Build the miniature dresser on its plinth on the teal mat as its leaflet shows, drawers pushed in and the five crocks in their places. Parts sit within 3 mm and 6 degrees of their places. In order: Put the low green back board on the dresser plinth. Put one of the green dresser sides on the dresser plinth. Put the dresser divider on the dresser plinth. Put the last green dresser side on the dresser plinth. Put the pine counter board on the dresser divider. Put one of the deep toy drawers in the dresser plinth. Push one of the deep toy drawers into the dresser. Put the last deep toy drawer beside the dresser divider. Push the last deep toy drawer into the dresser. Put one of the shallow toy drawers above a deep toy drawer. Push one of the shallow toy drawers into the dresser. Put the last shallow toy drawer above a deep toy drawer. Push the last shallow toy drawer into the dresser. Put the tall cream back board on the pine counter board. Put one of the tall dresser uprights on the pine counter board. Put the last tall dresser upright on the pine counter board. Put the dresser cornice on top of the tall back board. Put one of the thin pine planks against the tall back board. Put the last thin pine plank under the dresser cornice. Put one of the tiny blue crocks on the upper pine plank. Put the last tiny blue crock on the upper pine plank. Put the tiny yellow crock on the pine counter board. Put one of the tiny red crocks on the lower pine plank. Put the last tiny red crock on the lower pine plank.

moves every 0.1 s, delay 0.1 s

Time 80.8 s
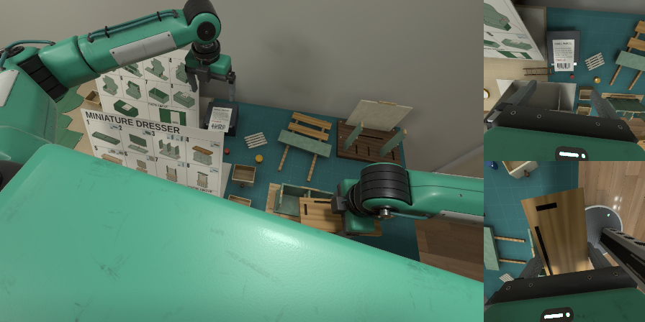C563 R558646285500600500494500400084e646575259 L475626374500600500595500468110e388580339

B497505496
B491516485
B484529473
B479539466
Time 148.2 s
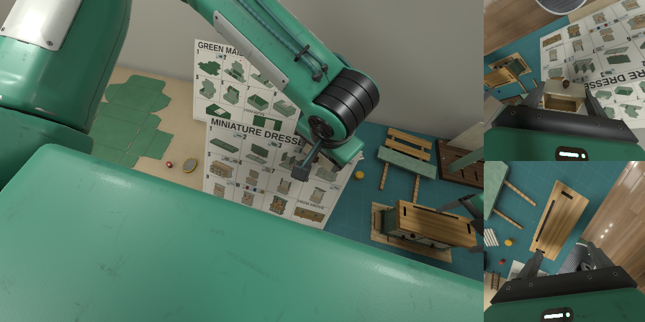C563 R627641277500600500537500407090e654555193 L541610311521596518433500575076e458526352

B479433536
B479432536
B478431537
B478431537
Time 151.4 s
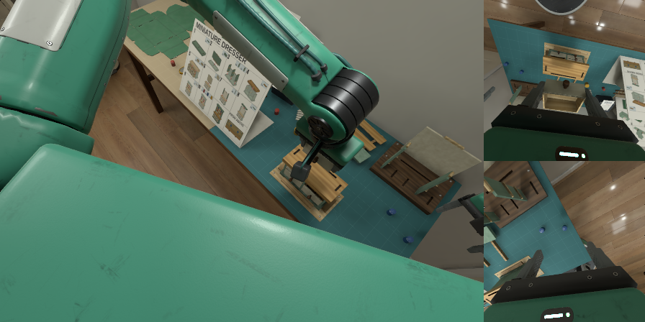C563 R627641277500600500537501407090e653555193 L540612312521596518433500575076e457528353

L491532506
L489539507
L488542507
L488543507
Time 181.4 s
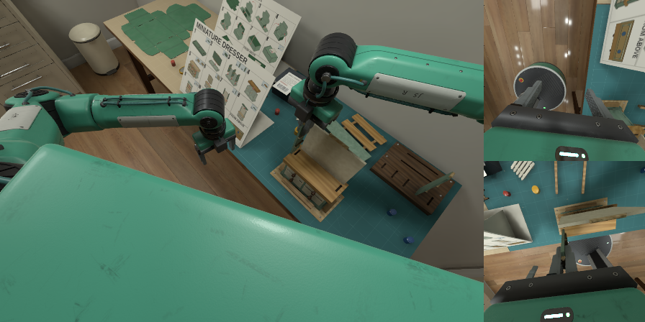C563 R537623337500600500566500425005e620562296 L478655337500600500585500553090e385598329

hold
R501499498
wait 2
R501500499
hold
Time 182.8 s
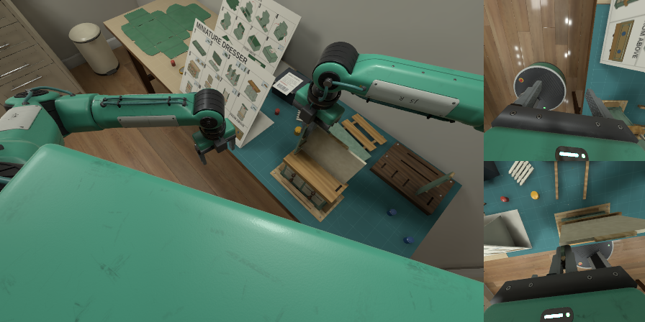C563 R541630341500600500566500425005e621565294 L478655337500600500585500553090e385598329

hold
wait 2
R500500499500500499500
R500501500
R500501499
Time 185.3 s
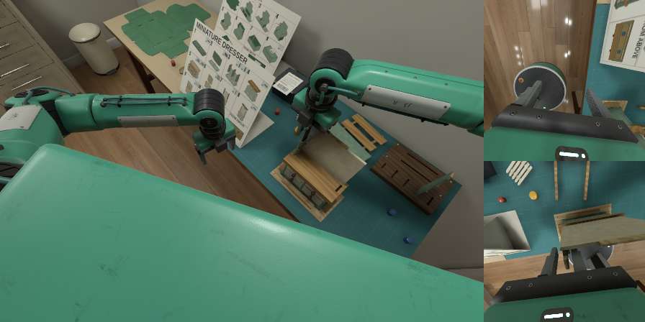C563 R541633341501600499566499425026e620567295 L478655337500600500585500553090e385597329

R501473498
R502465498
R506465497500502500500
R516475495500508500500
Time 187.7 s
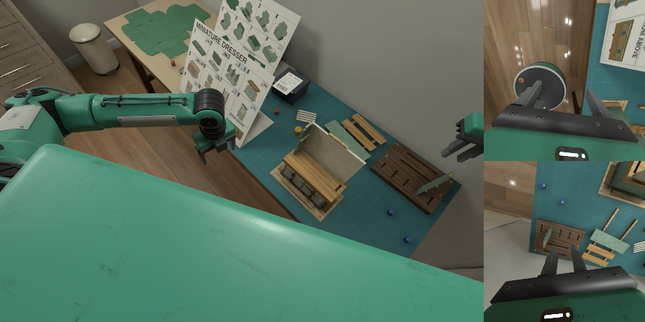C563 R636629320500600500414500551026e656560229 L477655337500600500585500553090e384598329

R519504494500517500500
R520507495500513499500
R523513494500511499500
R518521495500510500500
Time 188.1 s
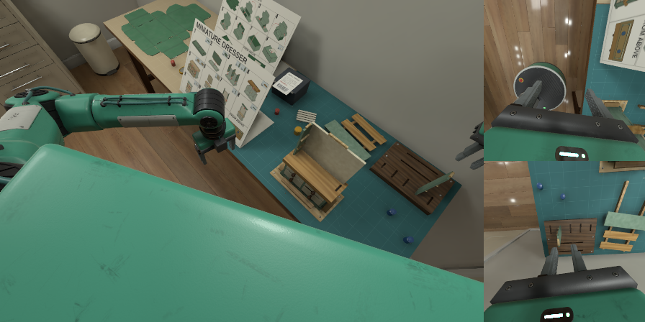C563 R646633318500600500427500569026e656561226 L477655337500600500585500553090e384598329

R511527497500509500500
R505527498
R501522499
R499511499
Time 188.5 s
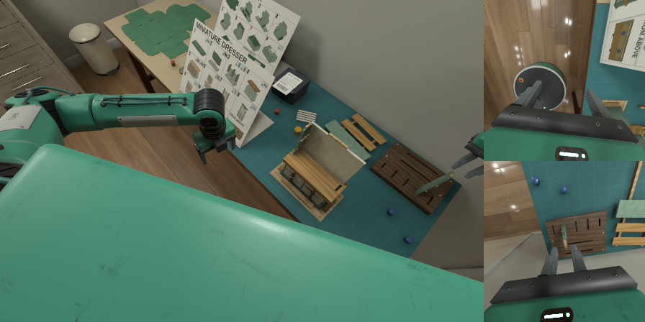C563 R649644317500600500433500575026e656565227 L477655337500600500585500553090e384597329

hold
hold
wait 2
R498499500
hold
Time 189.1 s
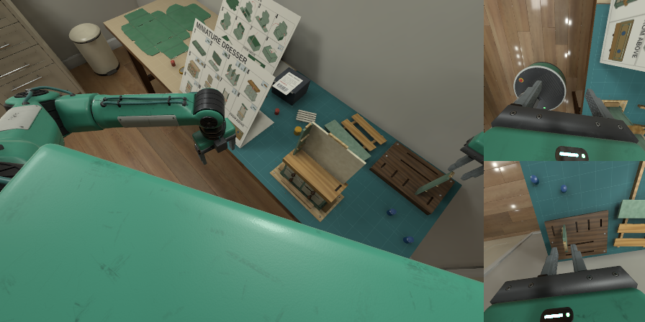C563 R649645317500600500433500574026e656565227 L477655337500600500585500553090e384598329

hold
R499500499
R498507499
R497514499e499502507
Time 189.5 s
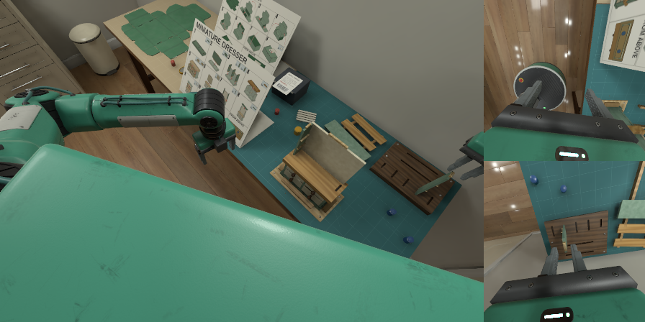C563 R649648317500600500433500574026e656565227 L477655337500600500585500553090e384598329

R497520500
R498521500
R499520499
R500516500
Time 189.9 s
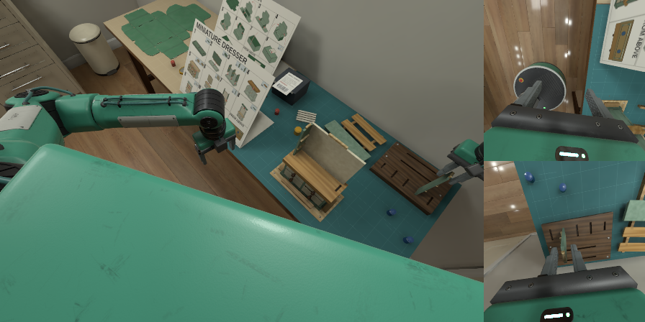C563 R648656317500600500433500574026e655568230 L477655337500600500585500553090e384598329

R499509499
R499502499
hold
hold
R499499499500501500474
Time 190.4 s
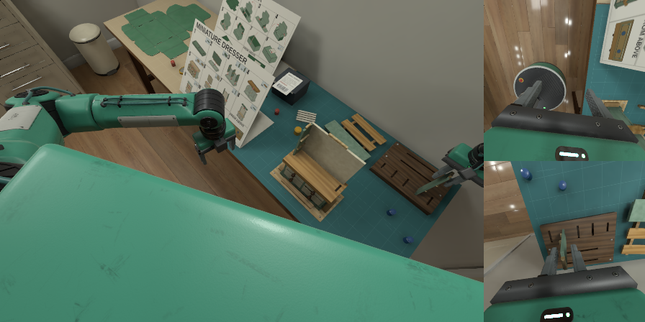C563 R648659317500600500433500574026e655569230 L477655337500600500585500553090e384598329

hold
hold
R499498500
R499494500
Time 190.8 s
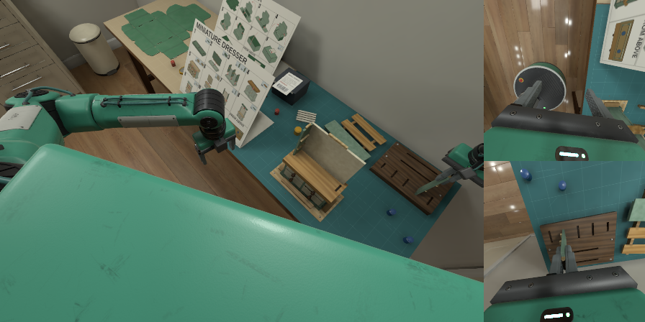C563 R648659317500600500434500575005e655569230 L477655337500600500585500553090e384598329

R499488499500499500500
R495481496
R489475490
R479473483
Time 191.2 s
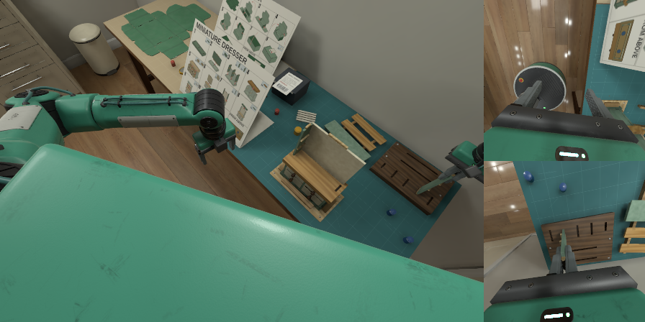C563 R647653316500600500433500574005e656566227 L477655337500600500585500553090e384598329

R468476477500500500500
R463479478500493500500
R464483484500481500500
R464486492500471500500
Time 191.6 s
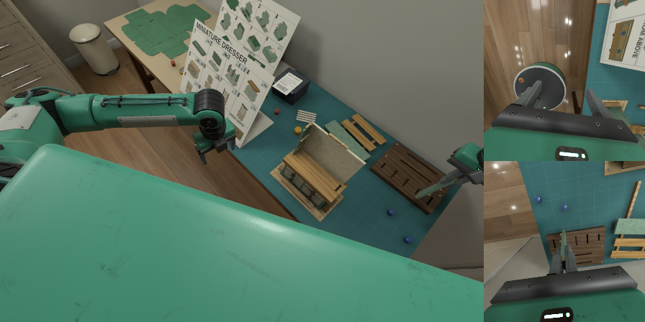C563 R634643307500600500427500568005e657563220 L477655337500600500585500553090e384598329

R463487496499464500500e500497510
R464487498499460500500
R466487498500460500500
R468488498500460500500
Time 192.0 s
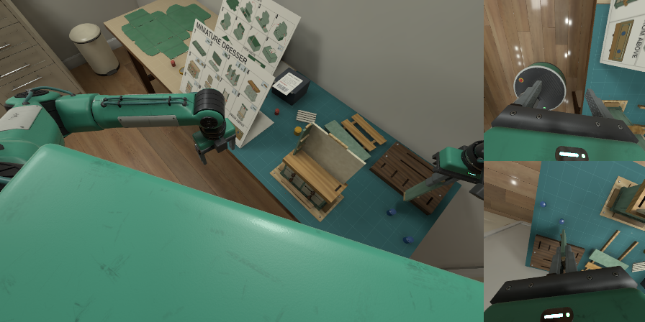C563 R618638306500600500402500519005e656562223 L478655337500600500585500553090e384598329

R469489498500460500500
R470490499500460500500
R471490499500460500500e498498518
R472490498499460500500e498497519
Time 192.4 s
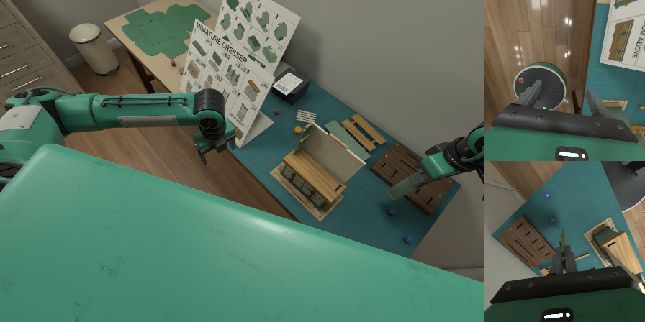C563 R605633305500600501409501459005e656562230 L477655337500600500585500553090e384598329

R471489499500460500500e497498520
R471490499500460500500e497499520
R472490498500460500500e496499521
R471490498500460500500e495498523
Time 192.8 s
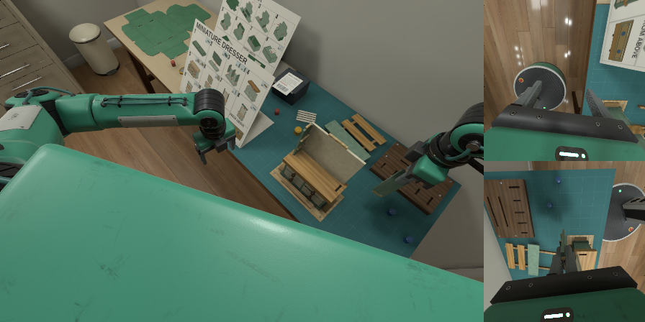C563 R593629305500600500450500413005e655561238 L477655337500600500585500553090e384598329

R470489499500460500500
R469489498499460500500
R467489498500460499500
R466488499500461500500
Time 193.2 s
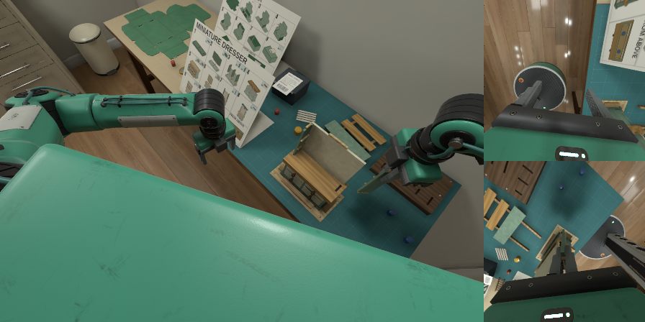C563 R579625304500600500510500400005e652561249 L478655337500600500585500553090e384598329

R465487498500462500500
R469490498500467500500e487494531
R477494500500475500500
R488501502500485500500
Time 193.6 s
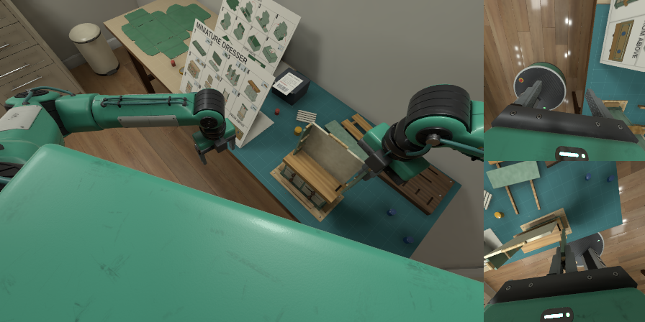C563 R566620304500600500559500420005e647559262 L478655337500600500585500553090e385598329

R498508504500494500500
R502509504
R502505502
hold
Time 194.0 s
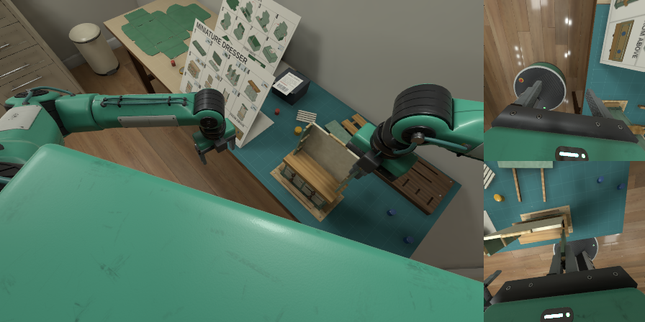C563 R564623306500600500567500425005e646560263 L478655337500600500585500553090e384598329

hold
hold
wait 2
R501499499
hold
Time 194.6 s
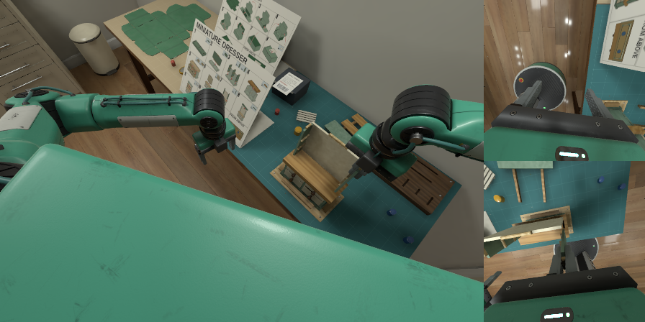C563 R564623306500600500567500425005e647560263 L478655337500600500585500553090e385598329

hold
hold
R505506503
R511512507
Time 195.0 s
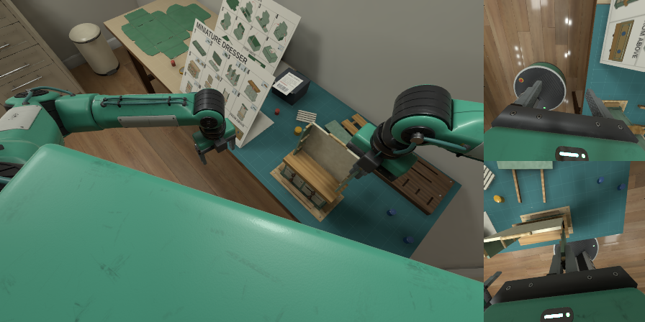C563 R566625307500600500567500425005e647561262 L478655337500600500585500553090e385598329

R511514507
R507513505
R503507502
hold
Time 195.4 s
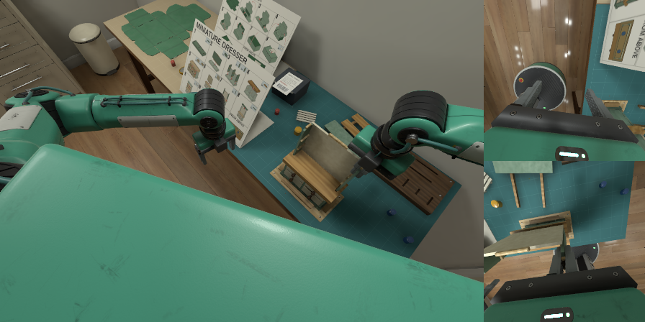C563 R569630309500600500566500425005e647563261 L477655337500600500585500553090e384598329

hold
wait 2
R500500499
R500500500499500500500
R499501500
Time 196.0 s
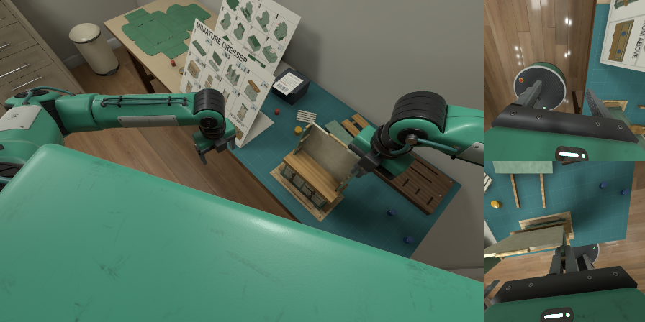C563 R569630309500600500566500425005e647563261 L478655337500600500585500553090e385598329

R499501500
R500502499
R500503499
R500503499
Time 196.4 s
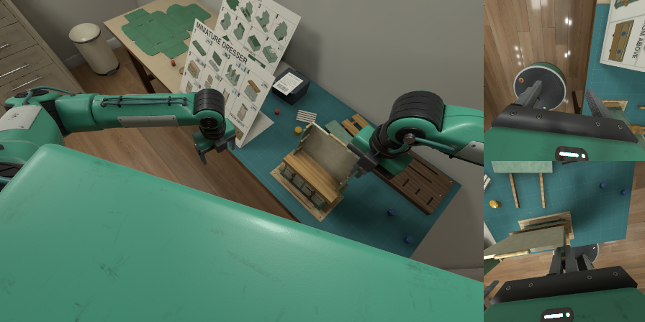C563 R569631310500600499566499425005e647564261 L478655337500600500585500553090e385598329

R499503499
R499503499
R500504499
R500506499
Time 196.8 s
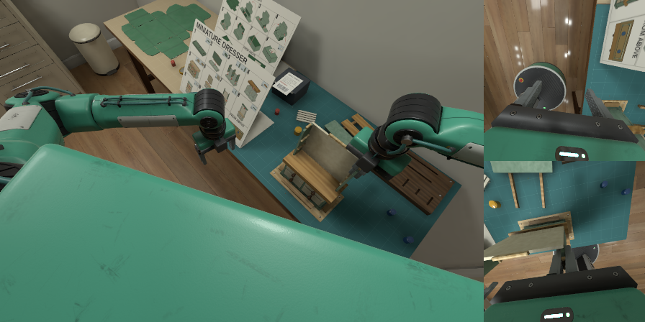C563 R569632310500600500566500425005e647564261 L478655337500600500585500553090e385598329

R500504499
R500502499
hold
hold
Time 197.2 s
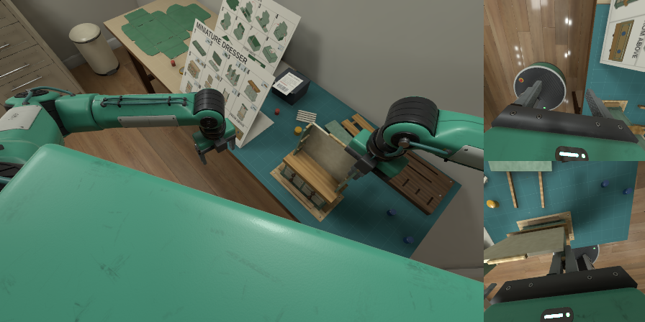C563 R569634310500600499567500425005e647565261 L478655337500600500585500553090e385598329

hold
R500499499
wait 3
R500500499500500500540
R500500499500500500540
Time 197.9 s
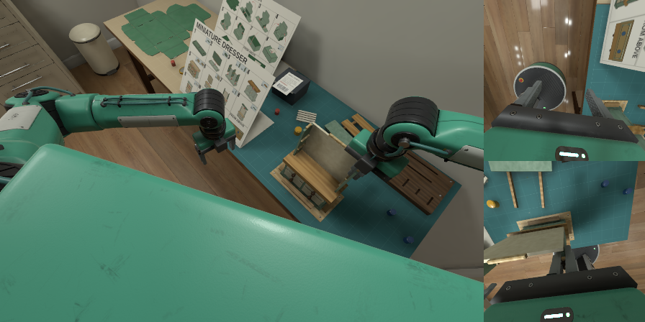C563 R569634310500600499566500425015e647565261 L478655337500600500585500553090e385598329

R500499499500500500540
R500499499500500500531
hold
hold
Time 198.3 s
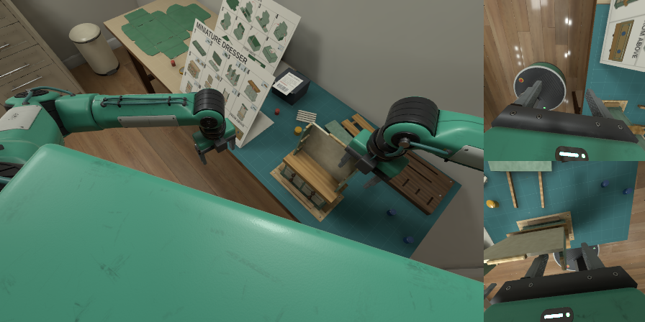C563 R569634310500600499566500425068e647565261 L478655337500600500585500553090e385598329

R499495499
R499484499
R500473499
R500466499
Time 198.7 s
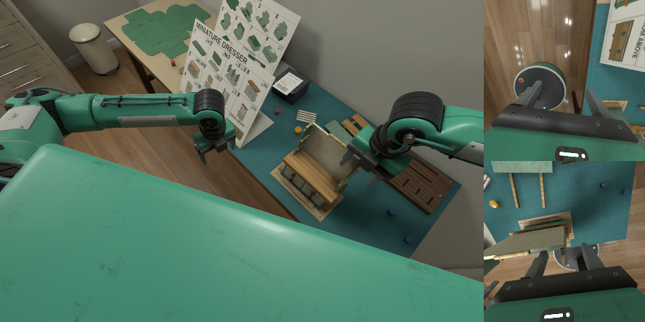C563 R569627310500600499566500425068e647562261 L478655337500600500585500553090e385598329

R502467504500502500500
R507479513500506500500
R512493524500511500500
R519506536500518500500
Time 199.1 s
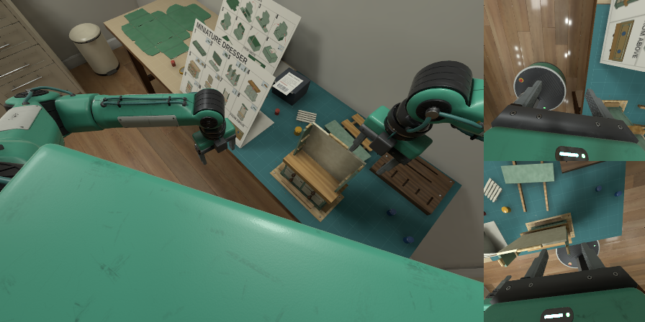C563 R572618316500600500559500419068e647558262 L478655337500600500585500553090e385598329

R523514545500525500500e494504512
R525516550500530500500e491504517
R526516552501534500500
R527518551501537500500
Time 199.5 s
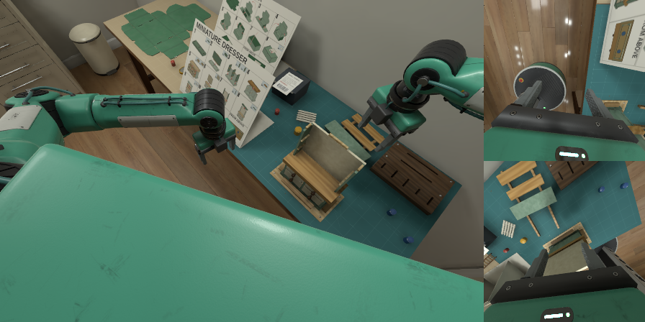C563 R583625338499600499519499402068e644560268 L478655337500600500585500553090e385597329

R526519550501538500500
R524523546501539499500
R520530540501539499500
R517539534501539499500
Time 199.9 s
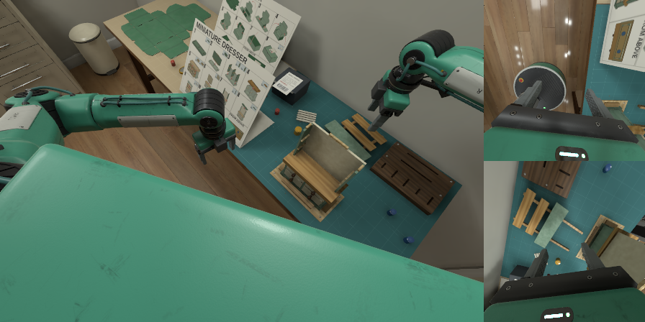C563 R593636358499600499461499408068e637567277 L477655337500600500585500553090e384597329

R513547526501538499500
R509555517502534499500
R506558510502529500500
R503554504501520500500
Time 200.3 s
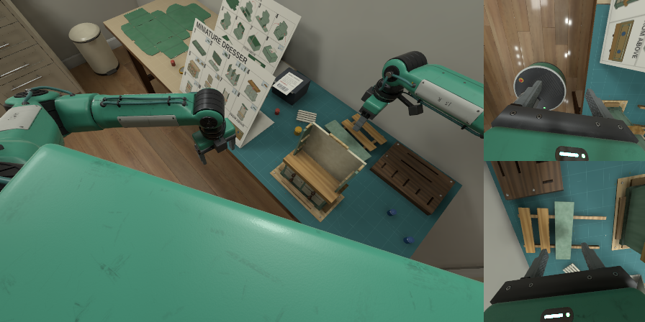C563 R598659367500600499420499439068e629579282 L477655337500600500585500553090e384597329

R500546501501512499500
R500534500
R500522499501501500500
R500509499
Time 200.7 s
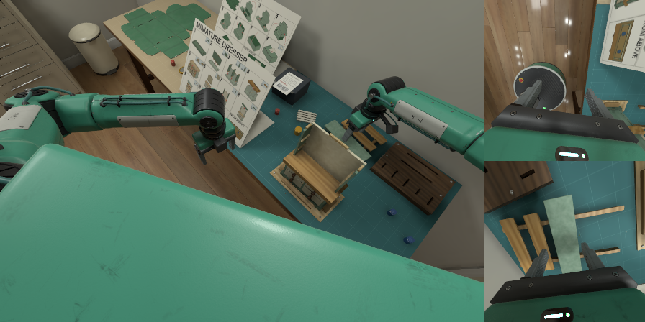C563 R598675368500600500414500449068e625586284 L477655337500600500585500553090e385597329

R499502499
hold
hold
R498509499
R496520498500499500500
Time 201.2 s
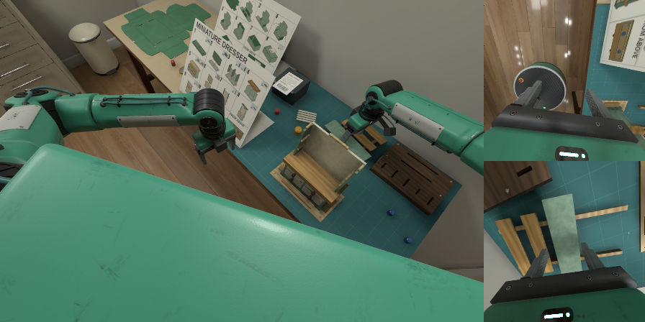C563 R598676368500600500414500448068e624588284 L477655337500600500585500553090e384597329

R497524498
R499521499
R500512499
hold
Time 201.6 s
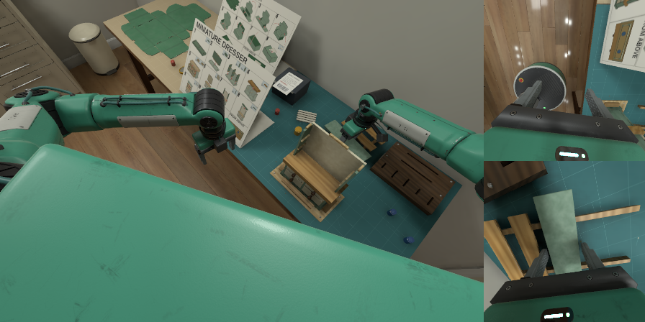C563 R597686367500600500415500448068e620592285 L477655337500600500585500553090e384597329

hold
hold
R500499499500500500460
R500499499500500500460
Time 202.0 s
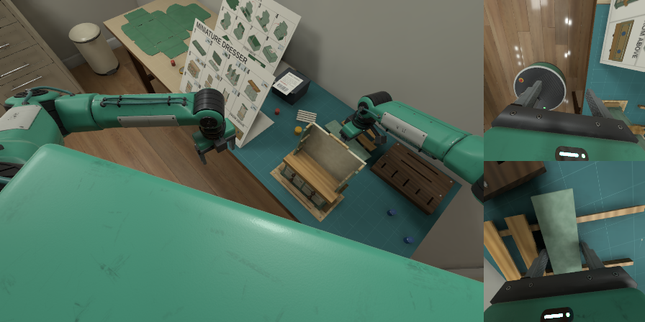C563 R597686367500600500415500448058e620592285 L478655337500600500585500553090e385597329

R499499499500500500460
R499499499500500500490
R500497499500500500490
R500491499500500500490
R500482499
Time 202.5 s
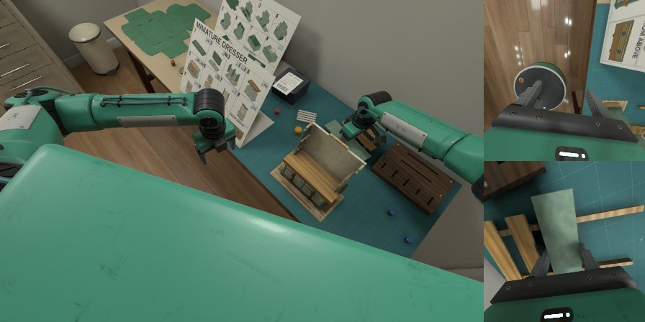C563 R597684367500600500415500448056e621592285 L477655337500600500585500553090e384597329

R500470498
R500458498e512478499
R498447498500499500500e514472499
R498441497
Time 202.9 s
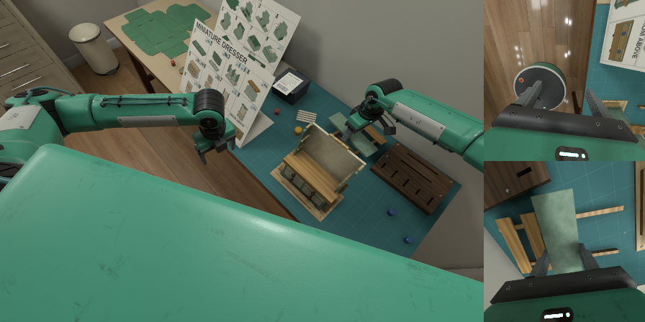C563 R597668367500600500415500447056e627583283 L477655337500600500585500553090e384598329

R498438496500498500500
R497437496
R497437496499498501500
R496437496499498501500
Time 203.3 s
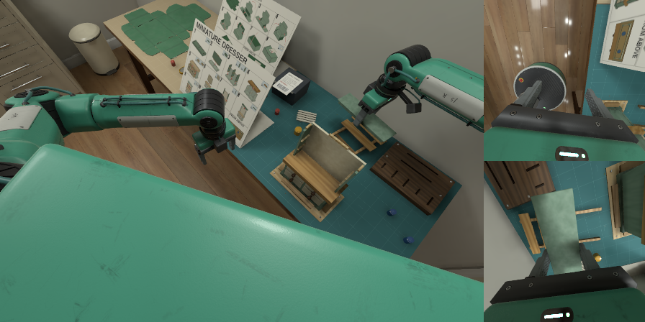C563 R596641366500600501417500445056e633570281 L477655337500600500585500553090e384597329

R492439492499497500500
R486443486500497500500
R476453477500497500500
R467465468500497500500
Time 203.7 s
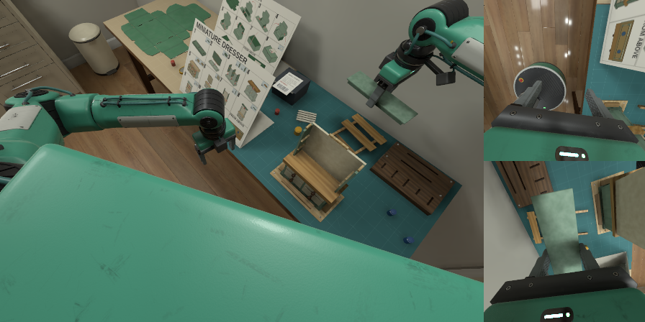C563 R589617360500600501419500441056e636560279 L477655337500600500585500553090e384597329

R461479462499497500500
R457491459499497500500e502494498
R455497457
R454499456499498501500
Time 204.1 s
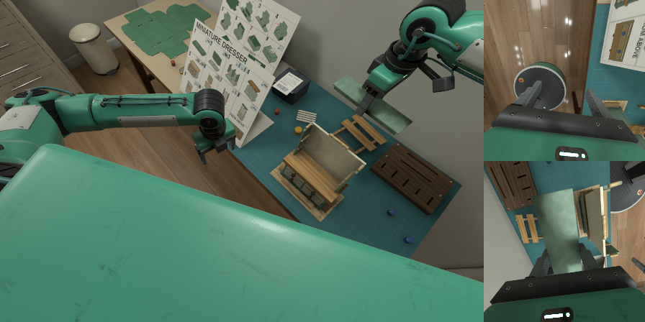C563 R572611343501600501421501438056e638557277 L477655337500600500585500553090e384598329

R454500456499497501500
R454500456
R454501456500498500500
R455502456500497500500
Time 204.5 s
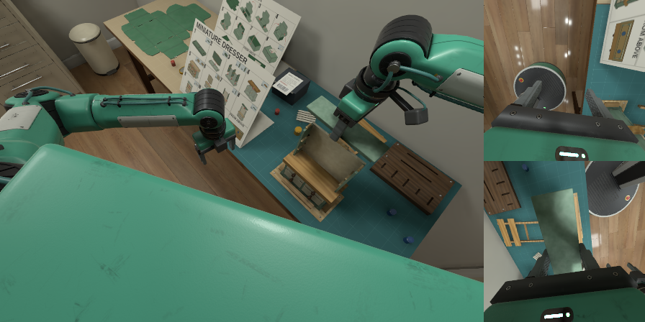C563 R552611324501600501424501436056e635558282 L478655337500600500585500553090e385598329

R458504460
R464506466499499501500
R475509476
R487511487e492506507
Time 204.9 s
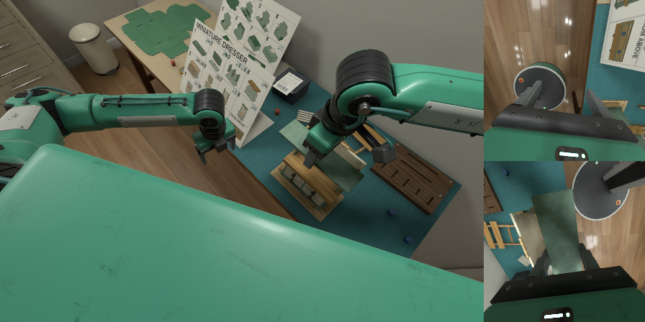C563 R537614310500600500425501434056e628561289 L478655337500600500585500553090e385598329

R498512496
R505512502
R505508503
R502502500
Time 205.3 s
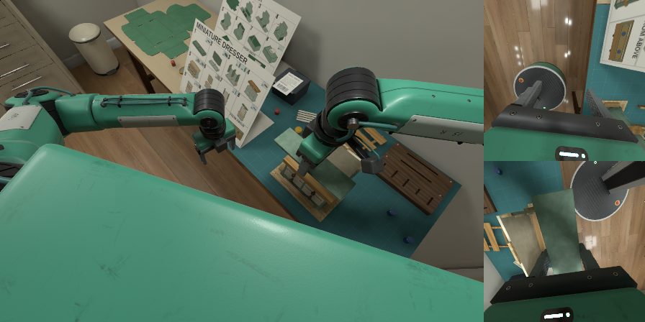C563 R537619310500600500425500434056e628564289 L478655337500600500585500553090e385598329

hold
hold
R507499505
R516500512
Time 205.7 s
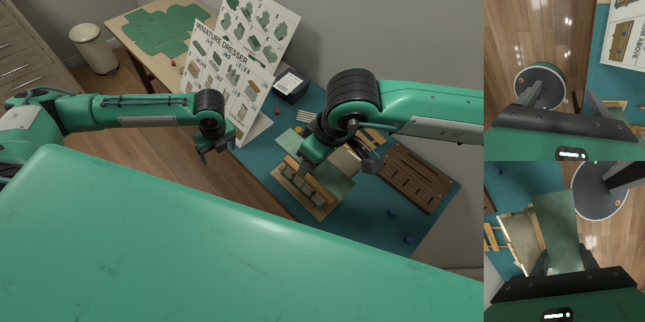C563 R539619311500600500425500434056e629564288 L478655337500600500585500553090e385598329

R524500519
R530501524
R529502523500500501500
R524503519
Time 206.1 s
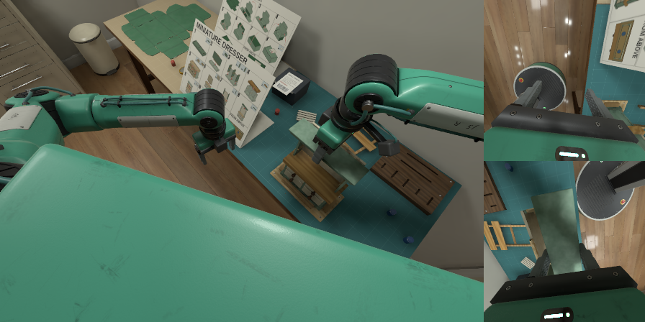C563 R550620321499600499425499434056e634563281 L478655337500600500585500553090e385598329

R517504514
R511504509
R505502504
hold
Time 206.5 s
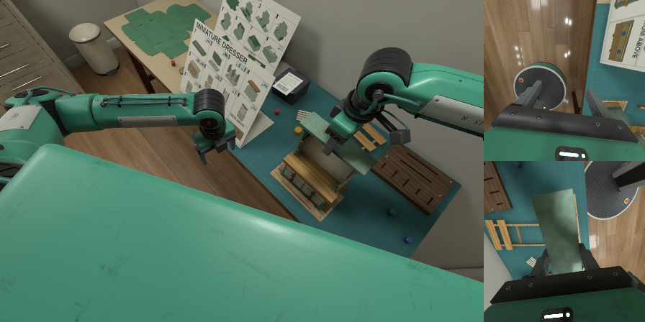C563 R555622326499600500425499434056e636564279 L478655337500600500585500553090e385598329

R500499499
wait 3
R500500499
R500501499
R500501498
R500502498
